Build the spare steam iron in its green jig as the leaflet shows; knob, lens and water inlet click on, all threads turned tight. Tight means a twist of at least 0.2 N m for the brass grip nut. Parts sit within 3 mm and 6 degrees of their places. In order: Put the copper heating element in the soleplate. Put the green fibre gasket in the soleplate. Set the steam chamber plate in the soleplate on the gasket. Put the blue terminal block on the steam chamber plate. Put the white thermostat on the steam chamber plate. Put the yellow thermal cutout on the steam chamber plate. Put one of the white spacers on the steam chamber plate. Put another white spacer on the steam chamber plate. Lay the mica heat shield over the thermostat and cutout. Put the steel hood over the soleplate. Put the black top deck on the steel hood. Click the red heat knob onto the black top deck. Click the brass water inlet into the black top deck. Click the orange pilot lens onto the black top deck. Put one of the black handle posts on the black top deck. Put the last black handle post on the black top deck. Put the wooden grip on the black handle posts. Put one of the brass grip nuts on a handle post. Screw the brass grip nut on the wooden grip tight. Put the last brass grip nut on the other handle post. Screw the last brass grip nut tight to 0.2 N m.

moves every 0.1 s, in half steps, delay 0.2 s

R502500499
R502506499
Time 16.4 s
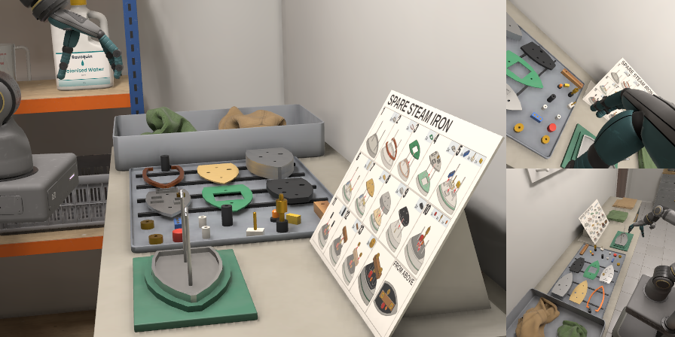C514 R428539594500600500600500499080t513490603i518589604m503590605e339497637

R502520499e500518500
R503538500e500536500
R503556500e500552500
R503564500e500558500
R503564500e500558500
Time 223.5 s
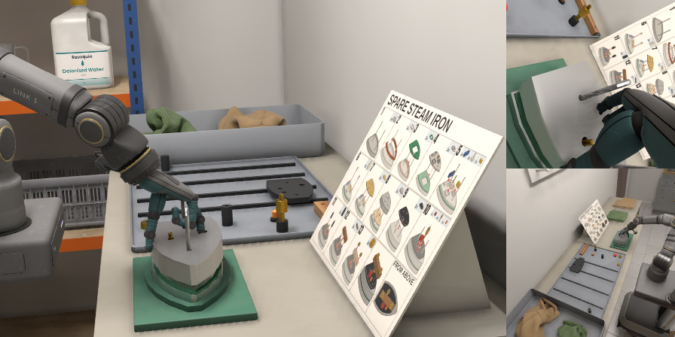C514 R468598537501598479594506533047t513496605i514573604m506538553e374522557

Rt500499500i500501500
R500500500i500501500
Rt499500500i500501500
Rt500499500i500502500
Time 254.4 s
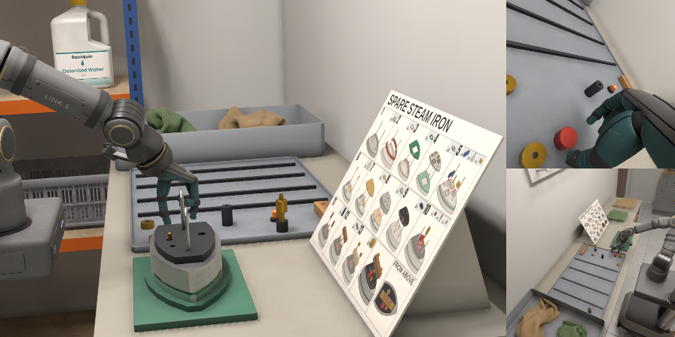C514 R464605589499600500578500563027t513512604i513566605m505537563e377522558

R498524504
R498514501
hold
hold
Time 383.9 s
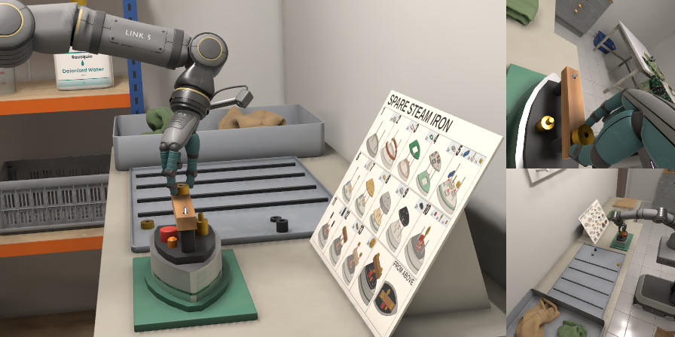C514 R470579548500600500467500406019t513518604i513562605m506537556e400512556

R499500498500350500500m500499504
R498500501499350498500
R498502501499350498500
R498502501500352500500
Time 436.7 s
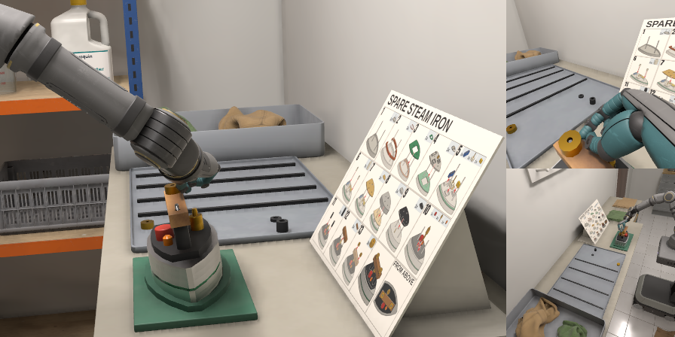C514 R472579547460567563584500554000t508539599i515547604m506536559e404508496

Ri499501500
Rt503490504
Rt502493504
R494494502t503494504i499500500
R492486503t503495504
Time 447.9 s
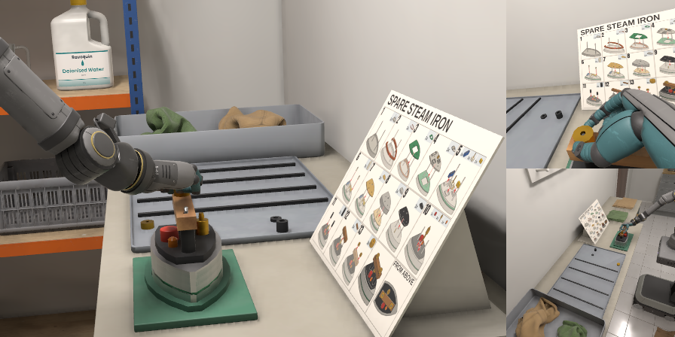C514 R470580547500556583600500500009t512525604i513556605m505536559e391501491

Rm500500497
hold
R502500499500504500500i505472487m500500497
R500500500500506500500
R500498500500512500500
R500498500500518500500t505527488m500501499
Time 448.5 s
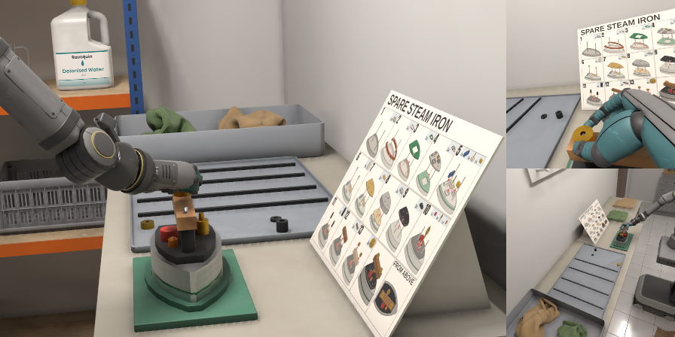C514 R470580547500556583600500499009t512524604i513555605m505536555e390500491

R498498501500524500500
R497500500500532500500
R496500501500536500500
R496500501500542500500
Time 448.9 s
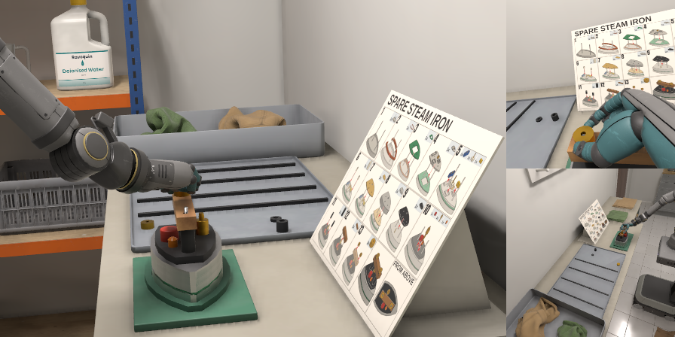C514 R470580547508556583600500490009t511524604i513556605m505537553e389498493

R496500501500542500500
R496500501499540498500
R497500500499536498500
R497500500499530498500
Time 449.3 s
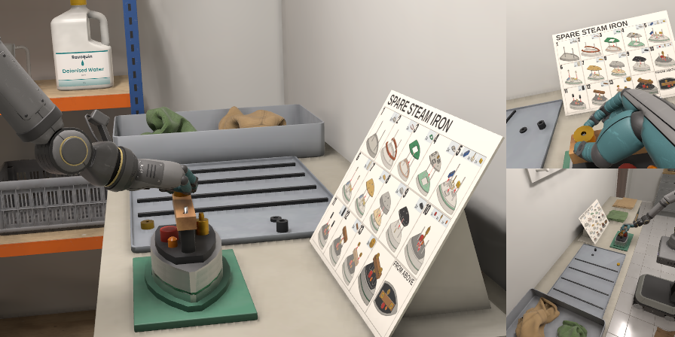C514 R469580547525556579595501470009t511525603i513556605m505537553e387494502

R499500498500522500500
hold
hold
hold
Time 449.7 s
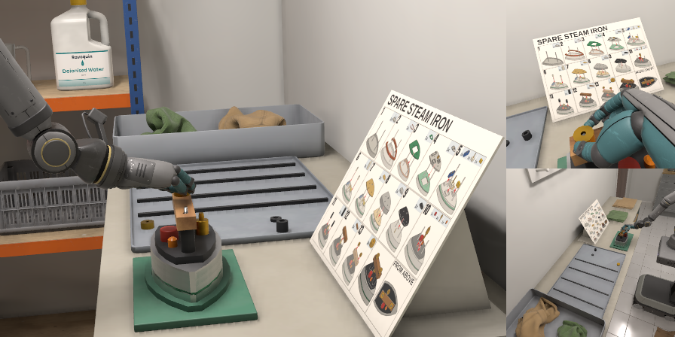C514 R469580547537556574590500456009t511525603i513556605m505537553e386492507

hold
Rt507527488m500501499
hold
hold
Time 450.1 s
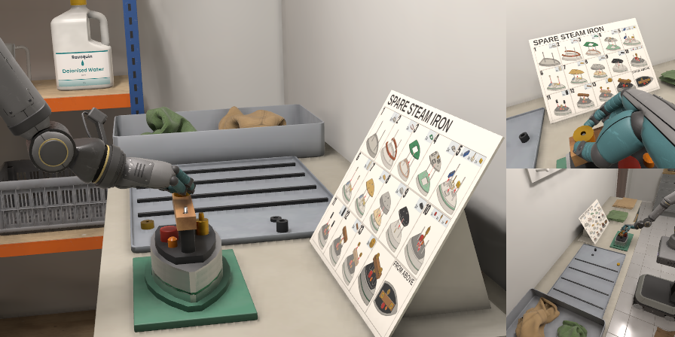C514 R469580547537556574589500455009t511525603i513556605m505537553e386492507

Rt503514496i502485495
Rt499500500i500499500m500499501
Rt500499500i500501500
Rt500499500i500501500
Rt500499500i500502500
Rt500498500i500502500
Rt501495500i500504500m500500503
Rt501495500i500502500m500500505
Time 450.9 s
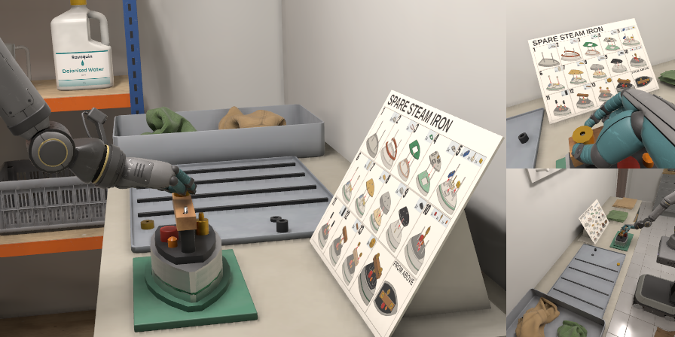C514 R469580547538556574589500454014t511521604i513559605m505537553e386492507

Rm500499506
Rt501499501m500500505
Rm500500504
Rm500500502
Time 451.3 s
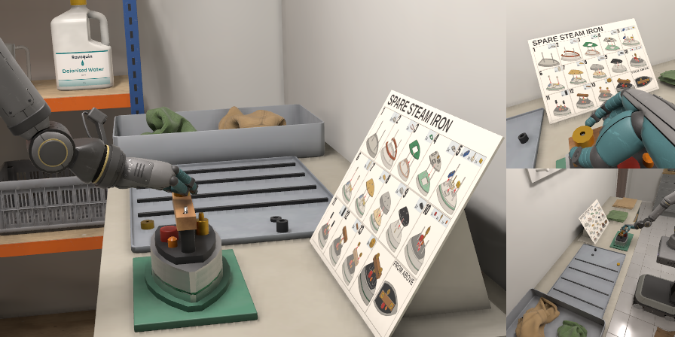C514 R469580547538556574589500454019t512517604i513561605m505536560e386492507

Rm500500502
Rm500500501
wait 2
R503500500500492500500
R503500500500484500500e503508472
R506500498500472500500
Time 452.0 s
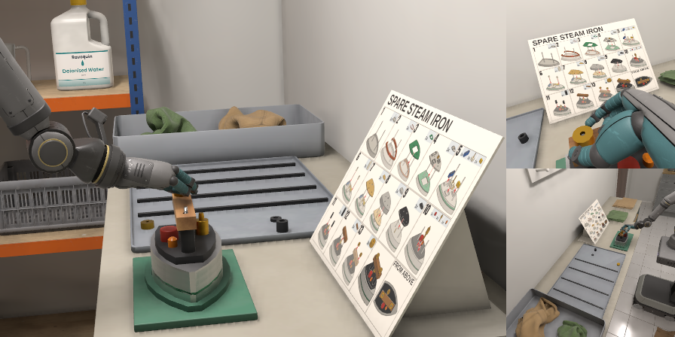C514 R469580547538556574589500454019t513517605i513561605m505536562e386492507

R505500496500460500500
R506498495500454500500
R506498495500450500500
R509498495500448500500
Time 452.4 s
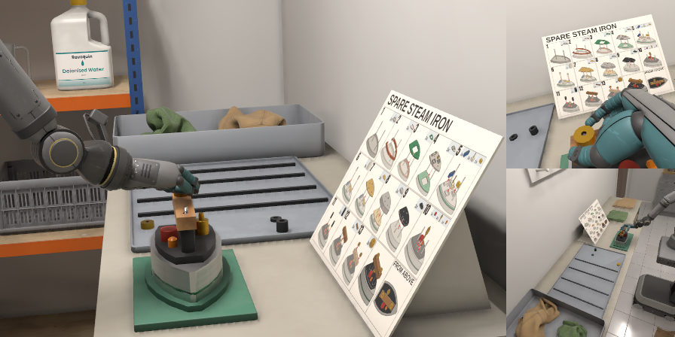C514 R470580547526556579595500469019t513517605i513561605m505536562e387494502

R509500495500448500500
R508500497499448498500
R506502498499448498500
R506502501500448500500
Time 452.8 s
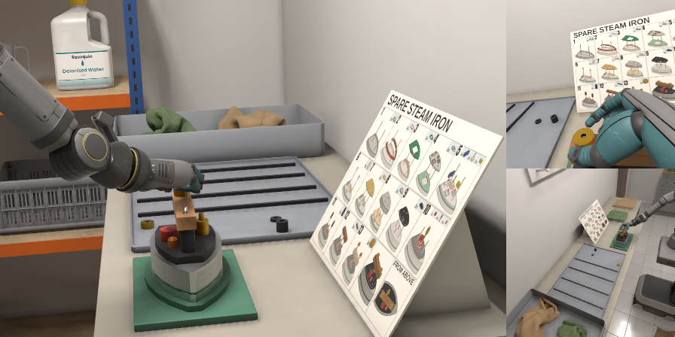C514 R470579547501555583600500499019t513517605i513561605m505536562e390502489

R506502501498448501500
R504502502498448501500
R504502502498448501500
R504502502498448501500
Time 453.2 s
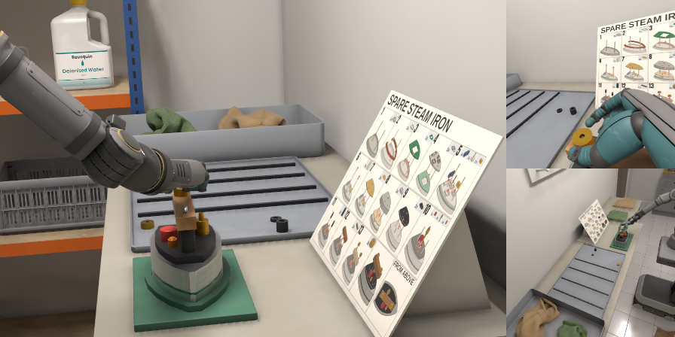C514 R471579547478556580596499527019t513517605i513561605m505536562e397506489

R506502501498450501500
R506502501498456501500
R504502502500464500500
R501500502500476500500
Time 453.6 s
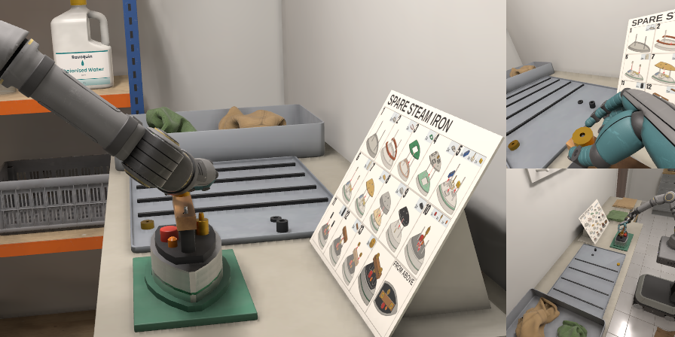C514 R471580547457556571585500552019t513517605i513561605m505536562e405512491

hold
hold
hold
hold
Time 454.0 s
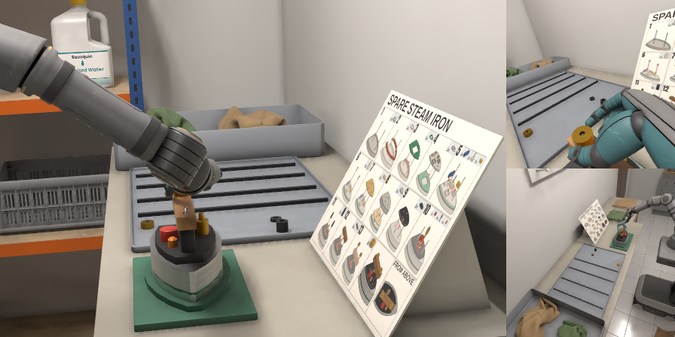C514 R470580547450556566579500561019t513517605i513561605m505536562e408515492

Rt500504500i500497500
Rt500506500i500494500
R501498502t500506500
Rt500506500i500494500
Rt500503500
Rt501511497i502489497m500500499
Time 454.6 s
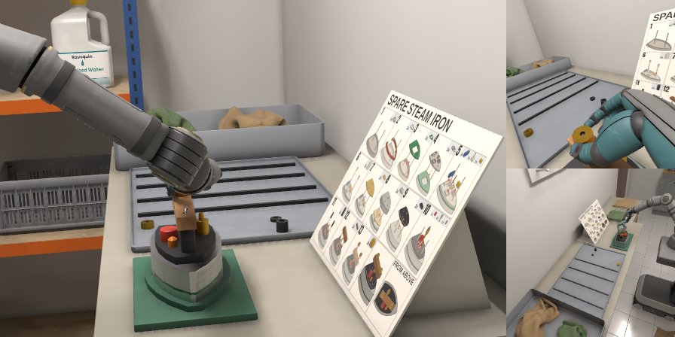C514 R470580547449556566579500561012t513522605i513557606m505536562e408515492

R500500500500502500500t502523491i503479491m500500497
R499500498500506500500t503531486i505471486
R499500498500514500500i505473487m500500497
R499498498500520500500t504531486i506472486m500500497
R498498497500526500500
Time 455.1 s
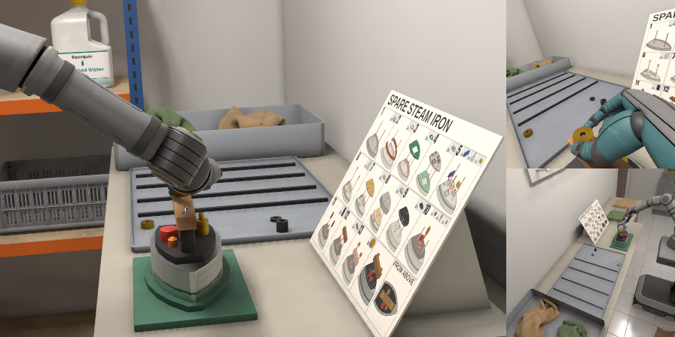C514 R470580547450556566580500560009t513524604i513554605m505536560e408515492

R498498497500532500500m500500497
R498500497500538500500
R498500497500540500500
R498500497500538500500m500500498
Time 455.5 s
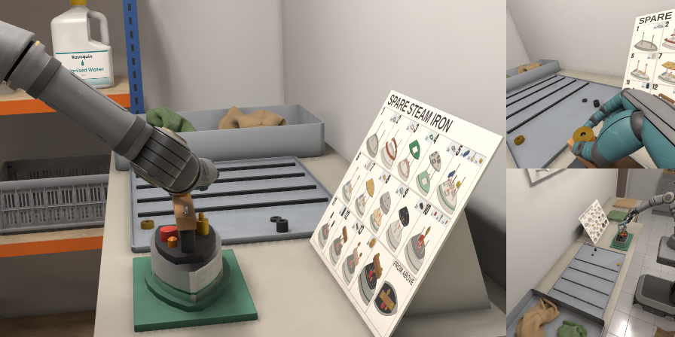C514 R470580547460556573588500548008t511524604i513554605m505537556e402510491

R498502497500532500500
R500502497500526500500
R500502497500520500500t509529487m500501499
R500502497500514500500
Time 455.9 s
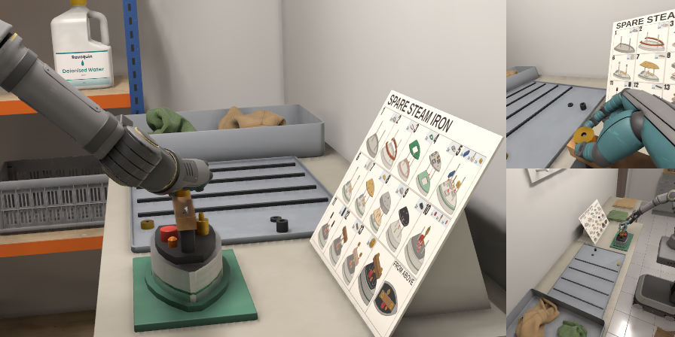C514 R470580547475556579595500530008t509525604i513555605m505537554e397506490

R502502499500510500500
hold
R503500498
hold
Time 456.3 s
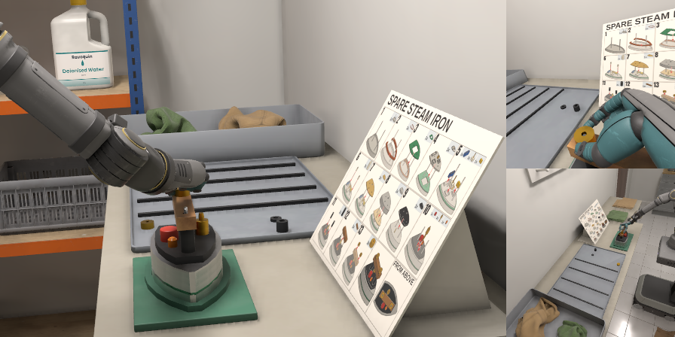C514 R470580547480556580597500524009t509525604i513555605m505537553e396505489

hold
Rt510529487
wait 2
Rt505516496i502484495
Rt499500500i500499500
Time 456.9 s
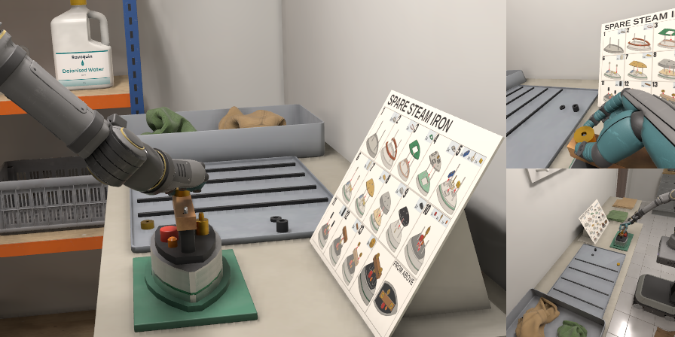C514 R470580547480556580597501523009t510525604i513555605m505537553e396505489

Rt500499500i500501500
Rt500499500i500501500
Rt500499500i500501500
Rt500498500i500502500
Rt501494500i500506500m500499503
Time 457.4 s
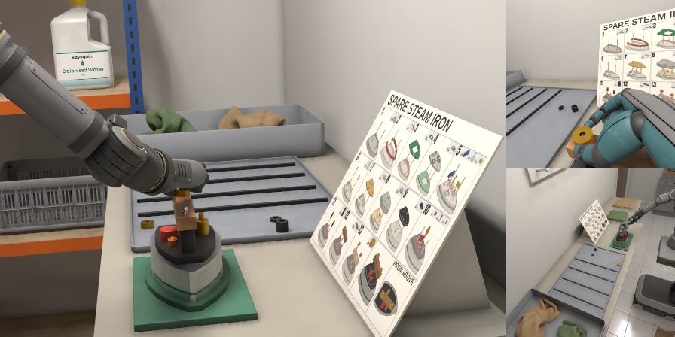C514 R470580547481556581597500523013t509522604i513558606m505537553e396505489

Rt503494500i500504499m500500505
Rt503497500m500500505
Rm500500505
R500500500m500500504
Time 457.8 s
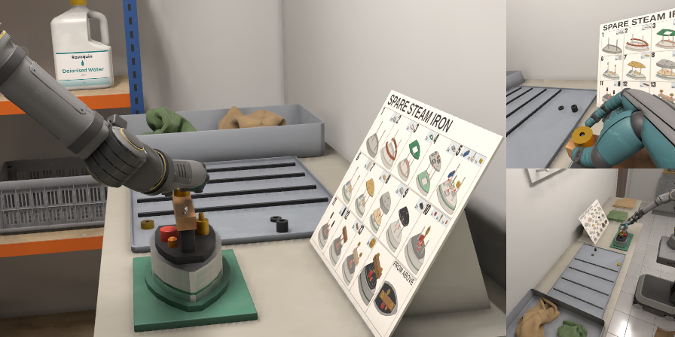C514 R470580547481556581597500522020t511517604i513562605m505537557e396505489

Rm500500503
Rm500500502
hold
hold
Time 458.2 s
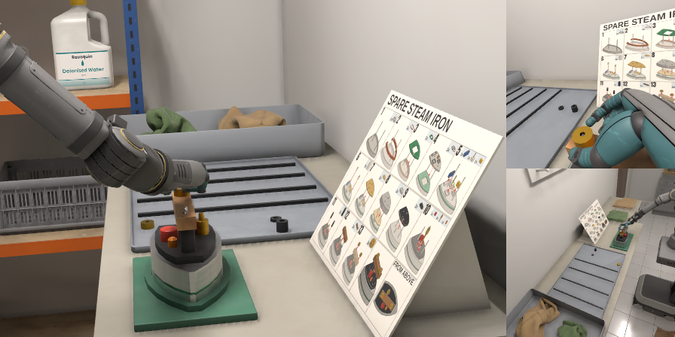C514 R470580547481556581597500523020t512517604i513562605m505537562e396505489

hold
R500486500499500498500t500497500i500503500
R500474500498498497500
R500472503492494493500t501497500
R499482508486486488500
R496490518476478483500
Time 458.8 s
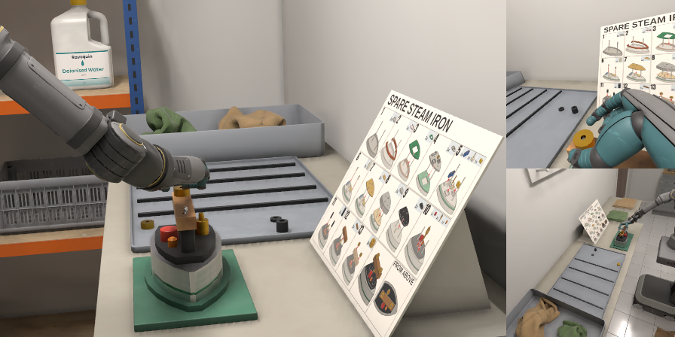C514 R470577547481557580597499523024t512514604i513565605m505537562e394503490

R494494525471474479500
R492494529467472478500
R492496529466470476500
R492496529466468476500
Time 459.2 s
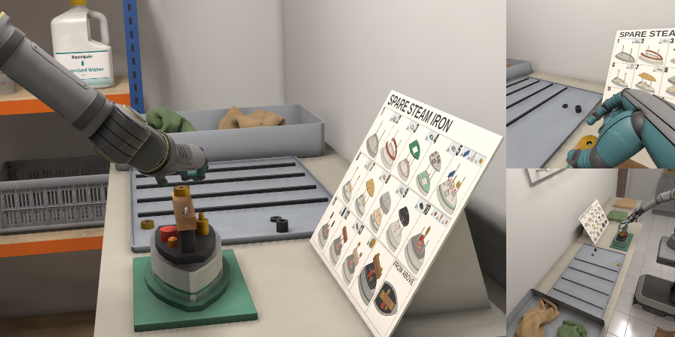C514 R469576549479568570594494534025t513513604i513565605m505537562e394502493

R491496527466468476500
R491496527466470476500
R491496527466470476500
R491498530467470475500
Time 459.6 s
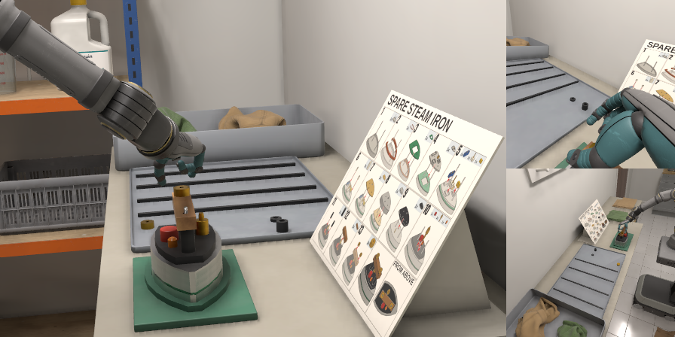C514 R468576553478582553586490551025t513513604i513565605m505537562e394499499

R490500533467468475500
R488506540466468476500
R484510548466470476500
R479518560466470476500
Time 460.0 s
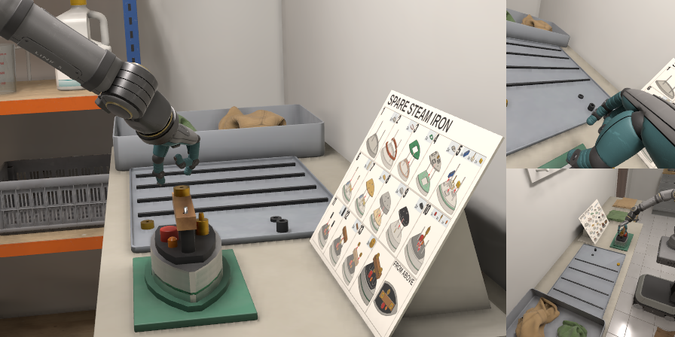C514 R466577558484594531573490568025t513513604i513565605m505537562e392496505

R473526572469472476500
R466538590475478481500
R460550608482484486500
R457558620487488490500
